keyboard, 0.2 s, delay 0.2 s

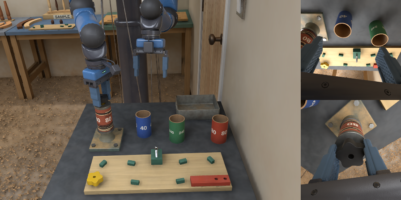R -187 461 854, 0 100 0, -49 0 -87, 44. L -17 409 942, -5 97 -24, 98 0 -22, 94. Base. Camera 640, -2 48 88, 100 4 0

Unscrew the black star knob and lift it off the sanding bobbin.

R> q23 x12
